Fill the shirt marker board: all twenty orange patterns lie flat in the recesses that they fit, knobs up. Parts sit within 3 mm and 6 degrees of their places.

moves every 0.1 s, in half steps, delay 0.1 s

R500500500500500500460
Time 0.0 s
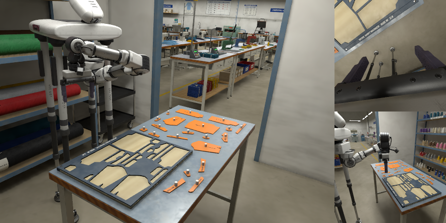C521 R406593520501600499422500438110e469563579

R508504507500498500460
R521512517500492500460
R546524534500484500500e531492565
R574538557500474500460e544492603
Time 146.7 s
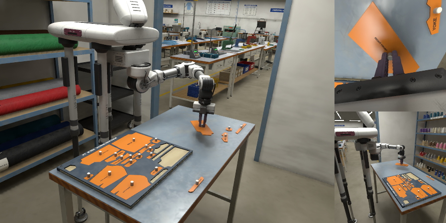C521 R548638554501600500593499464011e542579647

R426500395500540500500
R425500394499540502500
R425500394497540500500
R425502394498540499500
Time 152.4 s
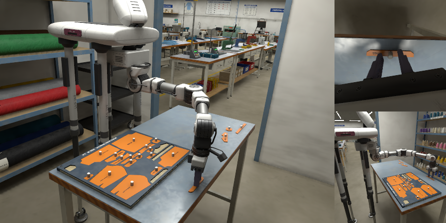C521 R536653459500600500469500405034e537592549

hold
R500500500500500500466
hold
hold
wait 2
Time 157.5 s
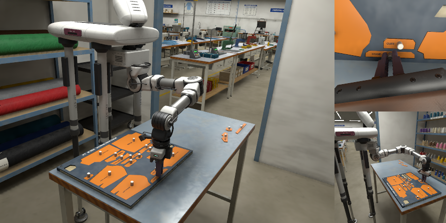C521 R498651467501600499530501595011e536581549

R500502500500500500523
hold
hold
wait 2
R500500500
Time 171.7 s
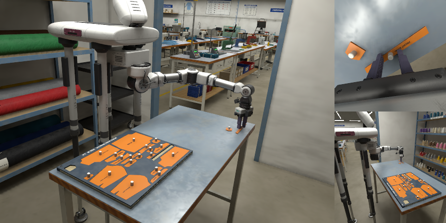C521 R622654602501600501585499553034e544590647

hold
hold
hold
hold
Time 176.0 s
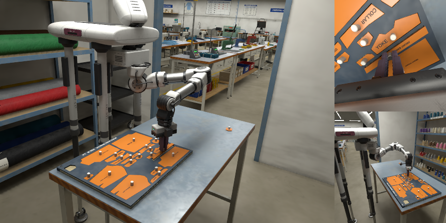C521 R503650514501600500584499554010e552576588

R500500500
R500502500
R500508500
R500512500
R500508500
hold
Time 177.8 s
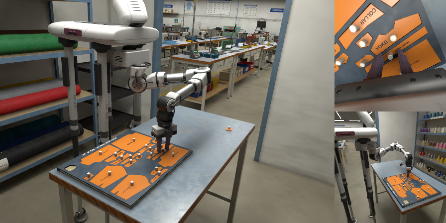C521 R503648514501600500584499554033e552573589

R527468523500498500500
R555482544500494500500
R578488563500494500500
R591492575500492500500
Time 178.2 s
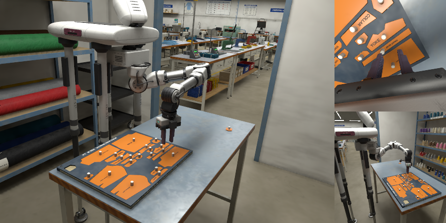C521 R511641522501600500583499556033e552571605

R596496576500492500500e490510617
R596500576500492500500e484516612
R594502577500492500500
R596500579500492500500
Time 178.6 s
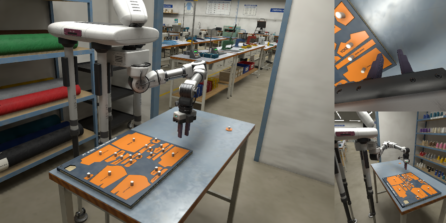C521 R532640538501600499579500561033e549574630

R596500579500492500500
R594502577502492501500
R594502577503492500500
R594500577501492498500
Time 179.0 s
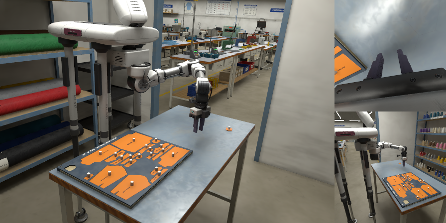C521 R553640556500600500575500566033e542575647

R594500577501492498500
R596502579500492500500
R596502579500492500500
R594502577500492500500e486514522
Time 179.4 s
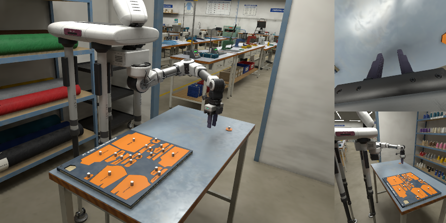C521 R574640573500600500571500570033e536577656

R594504577501492498500e491518516
R593508576501492498500
R587510571501492498500
R564512552
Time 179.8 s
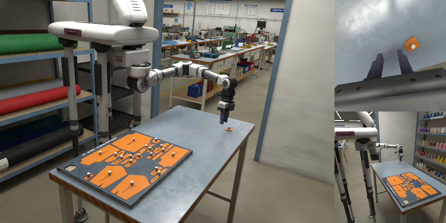C521 R594641590499600500567501574033e535581658

R538514530501498498500
R518510513
hold
R501500498
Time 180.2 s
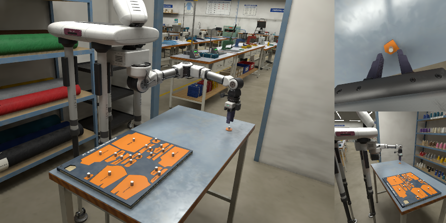C521 R602644596500600500566500576033e536582658

hold
hold
hold
R500528500
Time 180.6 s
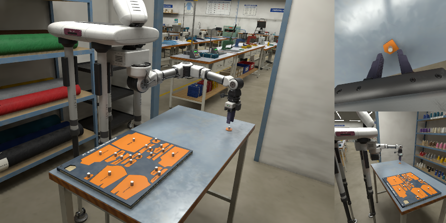C521 R602643596500600500566500575033e536582658

R500554500
R500554500
R500534500
R499516502
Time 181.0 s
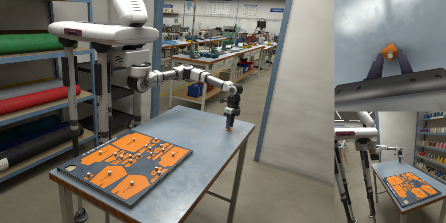C521 R602654596500600500566500575033e536587658

hold
R500500500
R500500500500500500466
hold
hold
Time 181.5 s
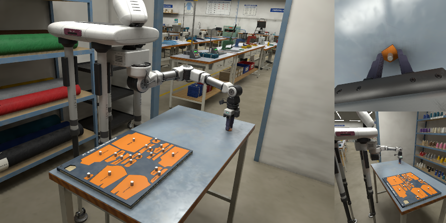C521 R602654596500600500566500575032e536587658

hold
hold
hold
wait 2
R500470500
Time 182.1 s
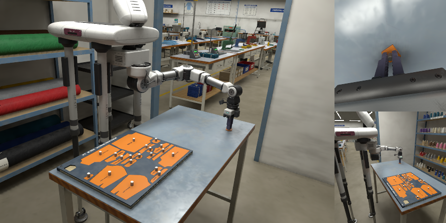C521 R602654596500600500566500575010e536587658

R498442499
R487436491500506500500
R470448480500516500500
R440462462500530500500
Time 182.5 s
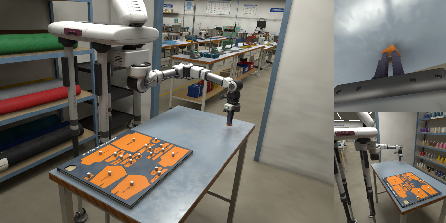C521 R600643595500600500568499573010e535581658

R412474443500544500500
R397484436499552502500
R394492433499554502500
R392498432499554502500
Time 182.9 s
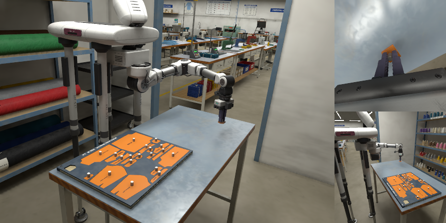C521 R580638583501600500588499547010e533577660

R391500431499554502500
R391500431499554502500e518506479
R391500431499556502500e526508467
R392500432499556502500
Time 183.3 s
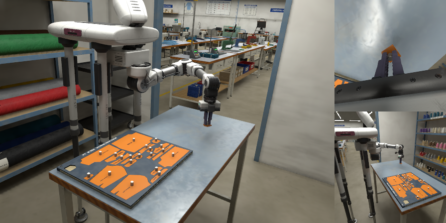C521 R557638568501600500600499508010e537578655

R392498432499554502500
R391498431500554500500
R391500431500554500500
R392500432499554502500
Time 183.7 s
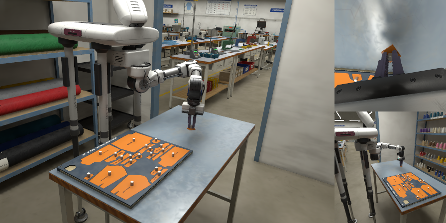C521 R533638553501600500594499466010e545576640

R394500433499554502500
R394500433499554502500
R392500432500554500500
R391500434500554500500
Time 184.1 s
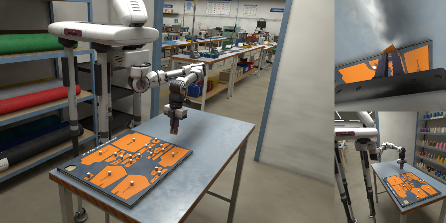C521 R510638538501600500573499431010e552575614

R391500434499554502500
R394500433499554502500
R394500433499554502500e477506354
R394500433500554500500e466510355
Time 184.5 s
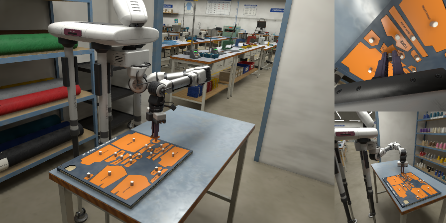C521 R486638524501600500539499408010e551575582

R394502433500554500500
R394502433499554502500
R394500433499554502500
R394500433499554502500
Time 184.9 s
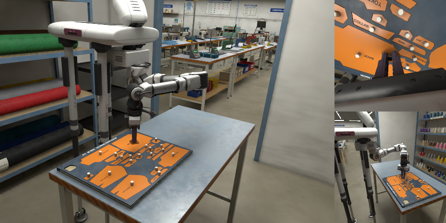C521 R463638509500600500499500400010e538576552

R392502432498554499500
R392502432498554499500
R394500433499554502500
R395502432499554502500
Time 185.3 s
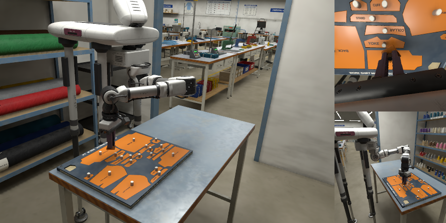C521 R439638494501600500458500409010e517578531

R395506432497552500500
R397510433497552500500
R406514438499550502500
R431520455499536502500
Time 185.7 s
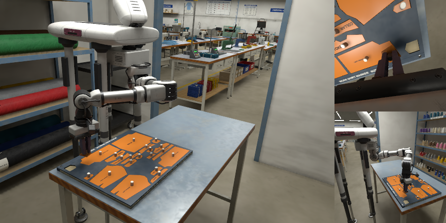C521 R416640480500600500426500433010e494582518

R459528471497522500500
R483534483
R497538495500502500500
R501530498
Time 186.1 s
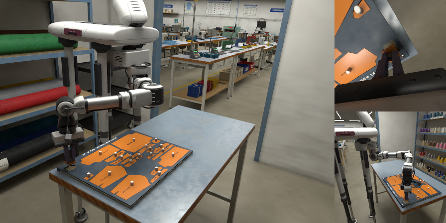C521 R407646474500600499417500444010e488586516

R500516500
R500506500
hold
hold
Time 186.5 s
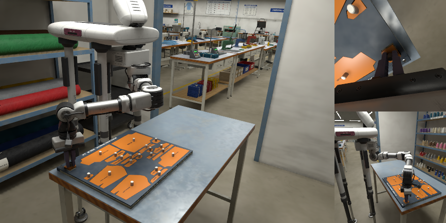C521 R407649474500600499417500444010e488587516

hold
R501498498
hold
R500500497
R500504497
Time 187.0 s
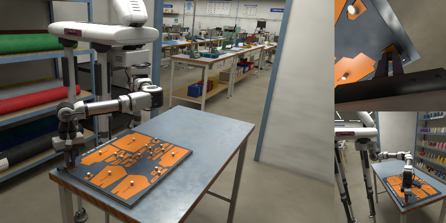C521 R408649474500600499417500444010e487587516

R500508500
R499510502
R500508500
R500504500
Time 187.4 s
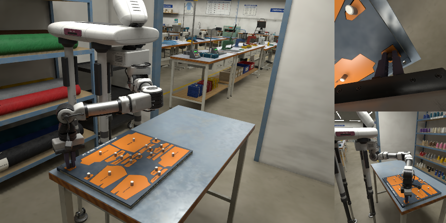C521 R407651474500600499417500444010e487587516

hold
hold
R500500500500500500523
hold
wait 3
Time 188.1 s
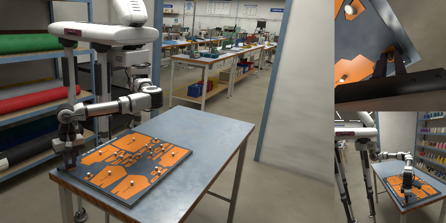C521 R407651474500600499417500444032e487587516

hold
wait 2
R500474500
R503452500
R515456504
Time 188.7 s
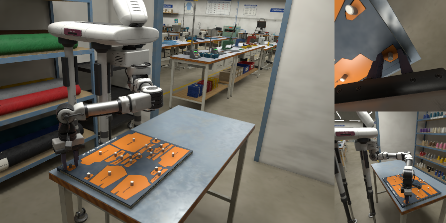C521 R407647474500600499417500444033e488585516

R531470510
R561466518
R587452524
R599444529502500501500
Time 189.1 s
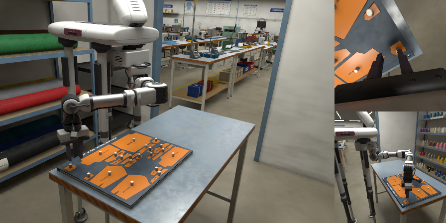C521 R417639477500600499417500444033e500580521

R603442530
R606442530e588482557
R605442531
R603444530
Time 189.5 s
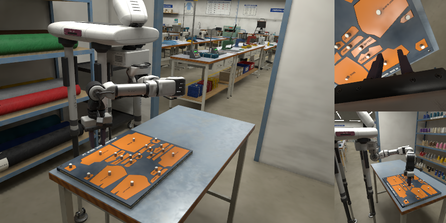C521 R440627484500600499417499444033e519575533

R596448529
R571462521
R544476513
R519488506
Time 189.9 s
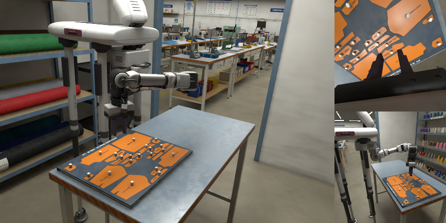C521 R458617489500600500417500444033e529572544

hold
hold
hold
hold
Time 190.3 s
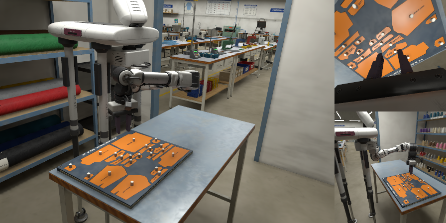C521 R459616490500600500417500444033e530572544

hold
hold
hold
hold
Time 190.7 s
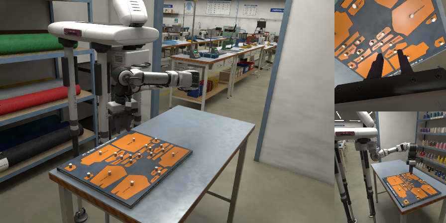C521 R459616489500600500417500444033e530572544

hold
hold
hold
hold
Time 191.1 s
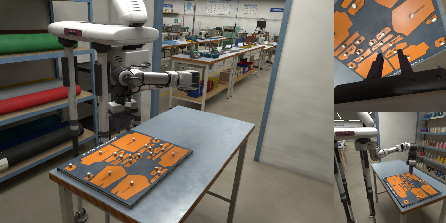C521 R459616489500600500417500444033e530572544

done
